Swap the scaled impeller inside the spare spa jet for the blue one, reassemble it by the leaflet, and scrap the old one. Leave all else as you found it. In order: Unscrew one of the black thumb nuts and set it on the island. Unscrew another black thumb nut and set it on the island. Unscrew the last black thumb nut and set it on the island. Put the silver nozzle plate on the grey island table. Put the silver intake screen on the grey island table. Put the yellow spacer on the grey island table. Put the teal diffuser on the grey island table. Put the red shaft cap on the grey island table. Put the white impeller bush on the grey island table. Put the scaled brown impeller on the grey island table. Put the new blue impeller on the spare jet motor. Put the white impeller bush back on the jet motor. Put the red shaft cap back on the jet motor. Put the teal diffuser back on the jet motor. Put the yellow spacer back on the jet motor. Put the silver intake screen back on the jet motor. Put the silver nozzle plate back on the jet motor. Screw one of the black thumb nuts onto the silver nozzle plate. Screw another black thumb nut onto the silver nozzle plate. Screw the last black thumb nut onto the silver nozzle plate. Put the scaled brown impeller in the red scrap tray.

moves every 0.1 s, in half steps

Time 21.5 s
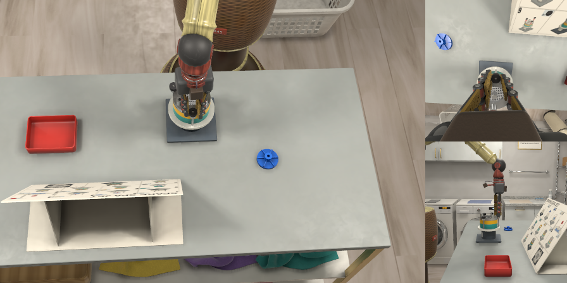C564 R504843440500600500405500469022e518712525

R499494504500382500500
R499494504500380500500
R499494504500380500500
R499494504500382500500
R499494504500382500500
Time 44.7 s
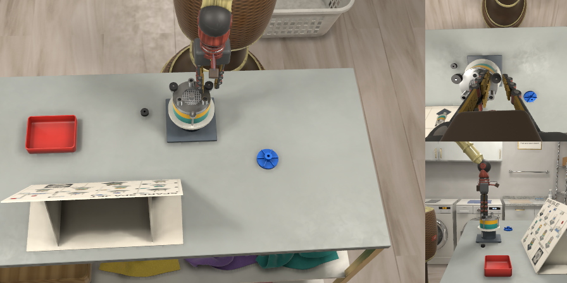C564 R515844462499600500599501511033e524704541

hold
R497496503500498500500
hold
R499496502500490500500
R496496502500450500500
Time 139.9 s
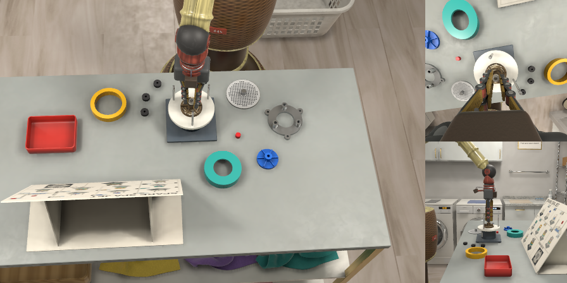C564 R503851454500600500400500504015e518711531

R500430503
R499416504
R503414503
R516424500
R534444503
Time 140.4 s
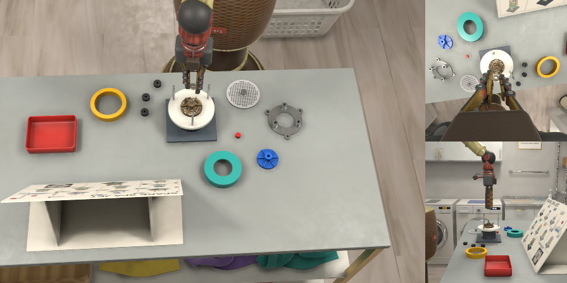C564 R504831454500600499400500504015e520703541

R563466504
R587484507
R590512507
R580540506
R563570504
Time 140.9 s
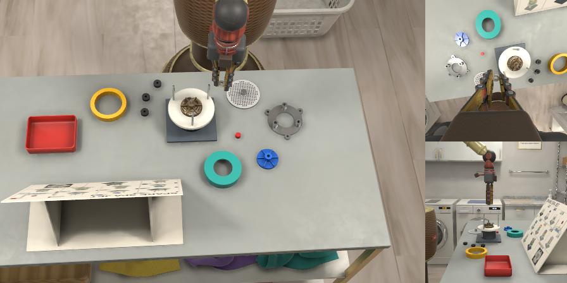C564 R525831455499600500400499504015e528702542

R544588504
R531598504
R524600505498500499500
R522600506
R519598503
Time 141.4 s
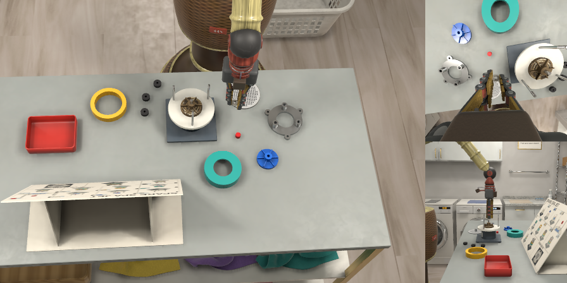C564 R535857455500600501400500504015e532712529

R516592503
R510582504
R505566504
R500548503
R497532503
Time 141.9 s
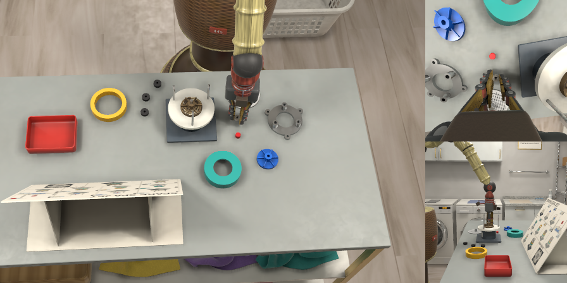C564 R538878456500600500400500504015e534723518

R496516502
R499506502
hold
hold
R499500502500500500521
R499498502
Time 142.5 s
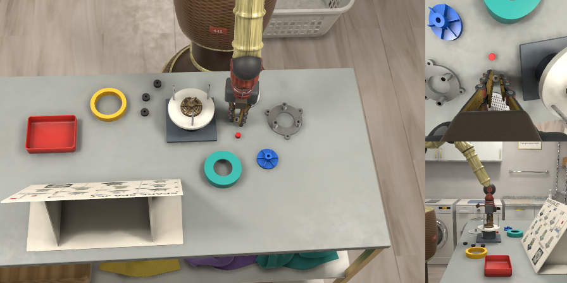C564 R538880456500600500400500504015e534725517

hold
hold
hold
R497494503
R497480503
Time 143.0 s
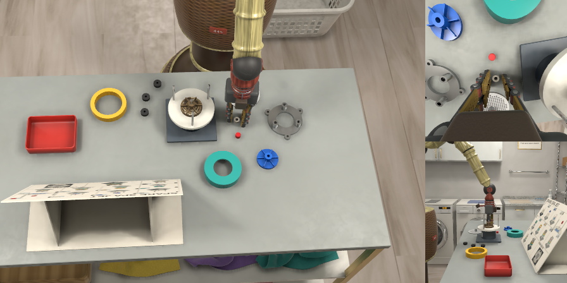C564 R538880456500600500400500504034e534725517

R497464503
R499442502
R499424504
R499406502
R496396502
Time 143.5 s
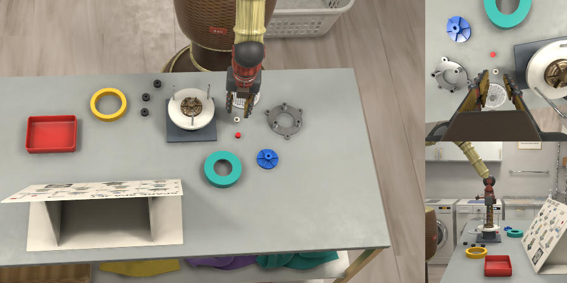C564 R538864456500600499400500504036e533715526

R489392501
R477396502
R462402501
R445412499
R422436498
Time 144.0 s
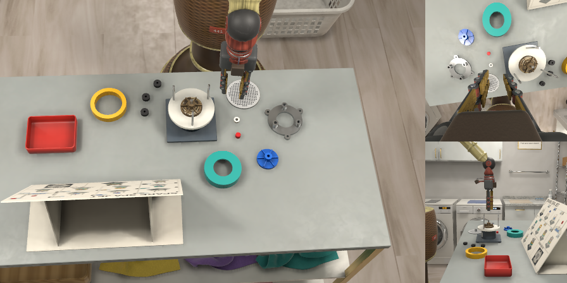C564 R530837456500600499400500504036e529704540

R408460496
R402486497
R408502496
R426516499
R446522501
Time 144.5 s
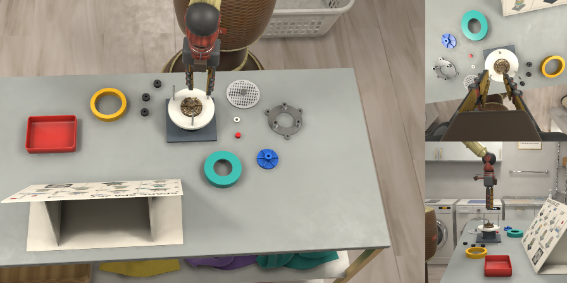C564 R507834454501600500400501504036e521704539

R470524503
R489520504
R497510503
R499502502
hold
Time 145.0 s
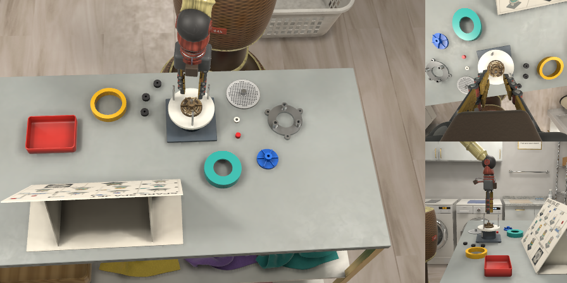C564 R503839454500600500400500504036e519706537

hold
R499512502
R499530502
R500546503
R499552502
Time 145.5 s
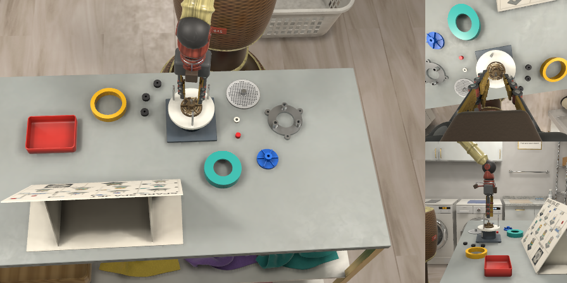C564 R503847454500600500400500504036e518708534

R499548502
R500540503
R499526504
R499514504
hold
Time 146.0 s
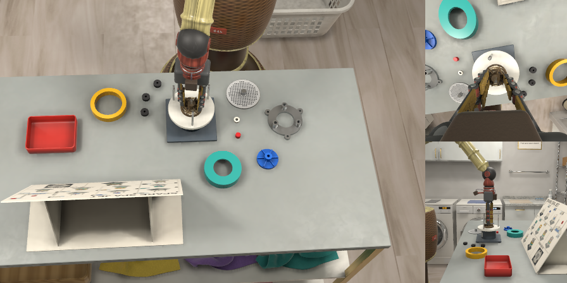C564 R503856454500600500400500504036e517713529

R500500503
hold
R499498502
R499498502500500500477
hold
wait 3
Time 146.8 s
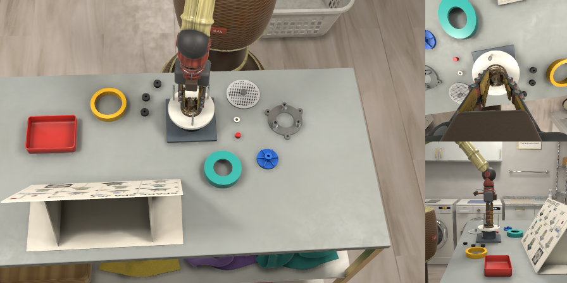C564 R503856454500600500400500504032e517713529

hold
hold
hold
hold
hold
